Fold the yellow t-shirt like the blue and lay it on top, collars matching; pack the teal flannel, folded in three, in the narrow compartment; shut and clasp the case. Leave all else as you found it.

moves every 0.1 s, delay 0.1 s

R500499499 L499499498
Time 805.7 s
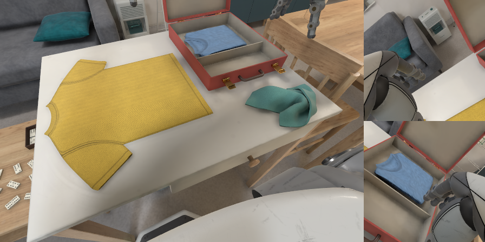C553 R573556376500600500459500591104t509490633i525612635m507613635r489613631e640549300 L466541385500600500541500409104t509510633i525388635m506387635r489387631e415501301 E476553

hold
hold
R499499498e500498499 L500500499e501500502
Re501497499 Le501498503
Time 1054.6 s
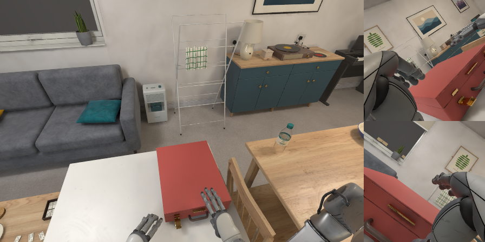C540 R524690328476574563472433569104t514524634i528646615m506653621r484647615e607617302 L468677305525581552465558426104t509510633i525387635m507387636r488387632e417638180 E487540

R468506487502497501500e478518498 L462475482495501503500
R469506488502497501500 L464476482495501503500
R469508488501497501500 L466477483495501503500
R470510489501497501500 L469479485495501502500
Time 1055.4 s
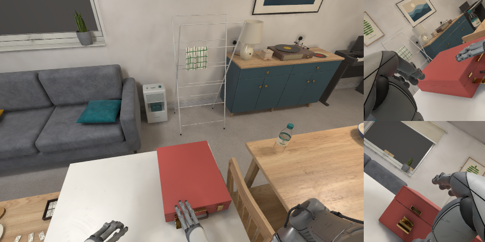C540 R501698320469571564469429563104t514524634i528646615m506653621r484647615e589631299 L445662293520590539459544420104t509510633i525387635m507387636r488387632e385619177 E487540

R489507500
R492505505
R493503507 L501500499
R494502508
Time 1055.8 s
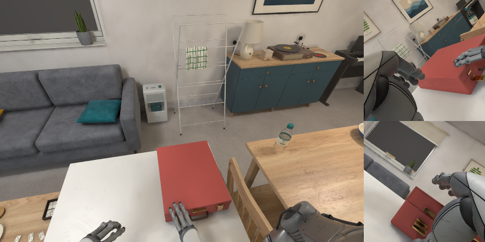C540 R496701321469570564468429563104t514524634i528646615m506653621r484647615e586632298 L444661293520591537458542419104t509510633i525387635m507387636r488387632e383618178 E487540

R495501509
R496500509
R496499508
R498500506 L501499499
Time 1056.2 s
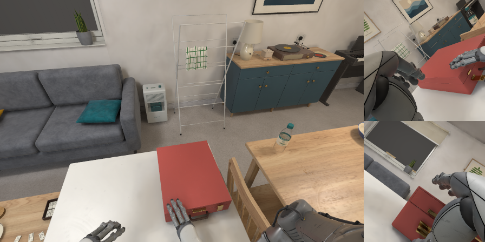C540 R494701325469571564468429563104t514524634i528646615m506653621r484647615e583632300 L444661293520591537458542419104t509510633i525387635m507387636r488387632e383618178 E487540

hold
R500499500
hold
hold
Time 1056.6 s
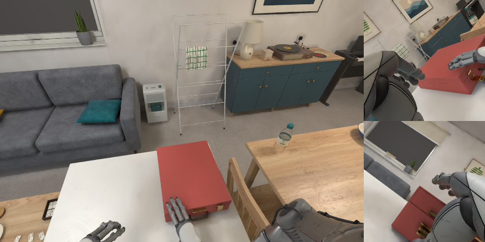C540 R493701326469571563468429563104t514524634i528646615m506653621r484647615e583632300 L444661293520591537458542419104t509510633i525387635m507387636r488387632e383618178 E487540

hold
hold
R502500500
L501499500
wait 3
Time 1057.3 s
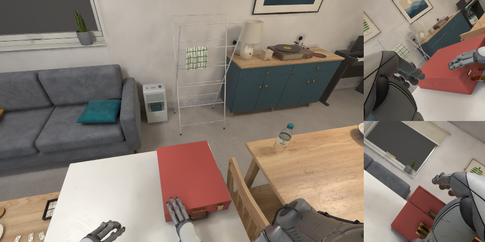C540 R494701326469571564468429563104t514524634i528646615m506653621r484647615e583632300 L444661293520591537458542419104t509510633i525387635m507387636r488387632e383618178 E487540

R501495500
R501491500499500501500
R501490500
R501490499499500500500e503495506
R500489499498500499500
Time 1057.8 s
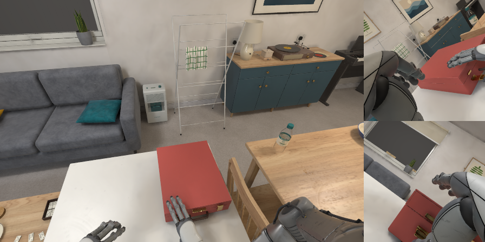C540 R494698326468571563468430564104t514523634i528646615m506653621r484647615e585631302 L444661293520591537458542419104t509510633i525387635m507387636r488387632e383618178 E487540

R500488500498500499500
R500488501498500499500
R500489503498500499500
R499490504498500499500
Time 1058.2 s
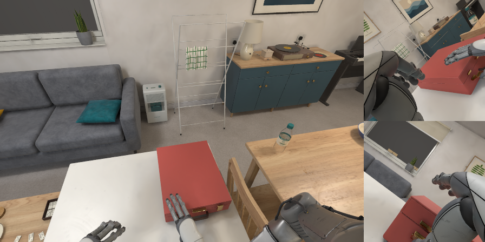C540 R494694326470574560467432566104t514523634i528646615m506653621r484647615e587628304 L444661293520591537458542419104t509510633i525387635m507387636r488387632e383618178 E487540

R499490505
R499491505499500499500
R500492506498500499500
R499493506
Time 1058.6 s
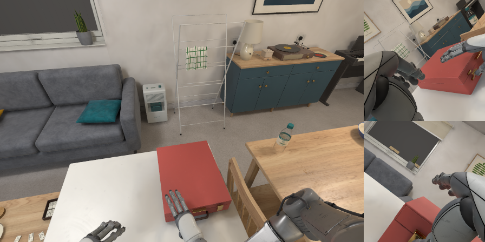C540 R493691329471576559466435568104t514523634i528646615m506653621r484647615e588626306 L444661293520591537458542419104t509510633i525387635m507387636r488387632e383618178 E487540

R499495506499500500500
R499496504499500500500
R500497503
R500497503499500499500e499497505
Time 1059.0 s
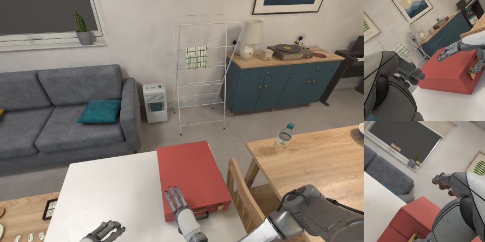C540 R493689331471577557466436569104t514523634i528646615m506653621r484647615e589625307 L444661293520591537458542419104t509510633i525387635m507387636r488387632e383618178 E487540

R500498503e498497505
R500498502e499498504
R500499501e499499502
R500499501
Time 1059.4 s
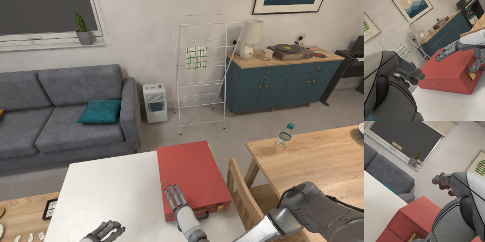C540 R493688332472578556465437569104t514523634i528646615m506653621r484647615e589624309 L444661293520591537458542419104t509510633i525387635m507387636r488387632e383618178 E487540

R500499502
L501500499
hold
hold
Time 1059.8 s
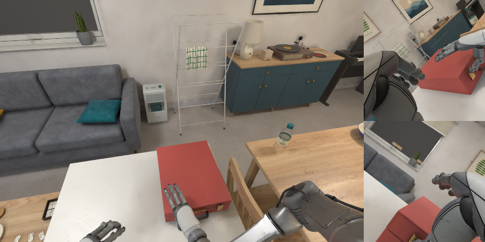C540 R492688333472578556465437570104t514522634i528646615m506653621r484647615e588624310 L444661293520591537458542419104t509510633i525387635m507387636r488387632e383618178 E487540

hold
R502499497t497481500i497456521m501450514r505458516
R504499493500500500500t496474499i497454521m501452515r505460516
R507497486t496476496i498467513m501467508r503468510
R511493480500499500500t499490497i499495502m500493500r501494501
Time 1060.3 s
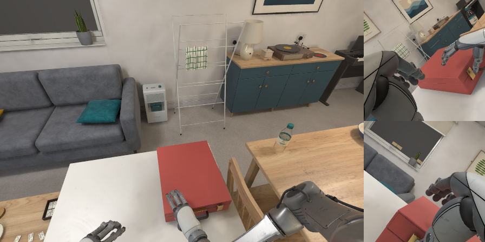C540 R493688331472578556465437570091t510500635i525605635m507609636r488609631e590624308 L444661293520591537458542419104t509510633i525387635m507387636r488387632e383618178 E487540

R517488475t499494499i500506501m500502500r500503500e516495495
R523484474499499499500t499494499m500505500r500507500
R528480478496497498500i500505499m500505500
R531477483494496497500
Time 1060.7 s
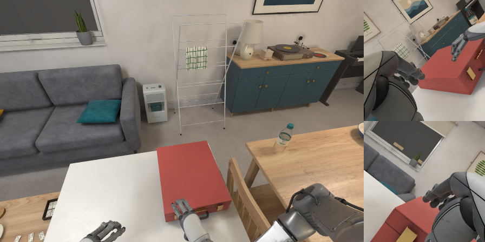C540 R501683321472579554463439570103t509491633i525609636m507611636r488612631e599621306 L444662293520591537458542419104t509510633i525387635m507387636r488387632e383618178 E487540

R532474488493495496500e535467508
R533474491493495496500e534462509
R533474494493495496500e534458508
R534473496494495496500e535455505
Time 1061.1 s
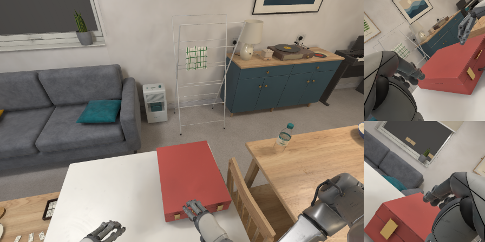C540 R514673316473585544455448573104t509490633i525610636m507612636r488613631e613606309 L444662293520591537458542419104t509510633i525387635m507387636r488387632e383618178 E487540

R534474498494495495500e534452503
R533476499494495495500e532450500
R528480501494496496500e526454498
R523485501495496497500e521461496
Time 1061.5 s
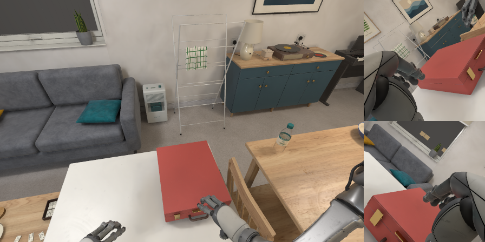C540 R528663315476591535447458574104t509490633i525610636m507612636r488613631e626586309 L444661293520591537458542419104t509510633i525387635m507387636r488387632e383618178 E487540

R516490501e515473496
R510493500498499499500e508483497
R504496499
hold
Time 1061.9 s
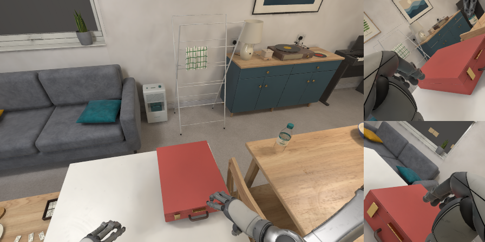C540 R534659316477593530444463574104t509490633i525610636m507612636r488613631e630578308 L444661293520591537458542419104t509510633i525387635m507387636r488387632e383618178 E487540

hold
hold
hold
hold
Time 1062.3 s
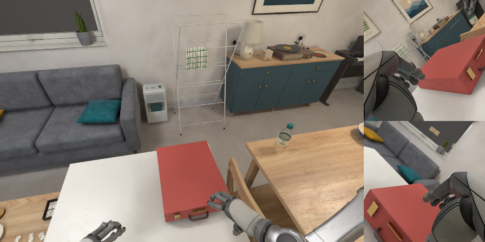C540 R534659316477593530444463574104t509490633i525610636m507612636r488613631e630578308 L444662293520591537458542419104t509510633i525387635m507387636r488387632e383618178 E487540

hold
hold
hold
hold
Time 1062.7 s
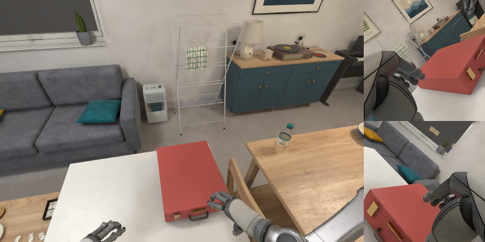C540 R534659316477593530444463574104t509490633i525610636m507612636r488613631e630578308 L444662293520591537458542419104t509510633i525387635m507387636r488387632e383618178 E487540

done
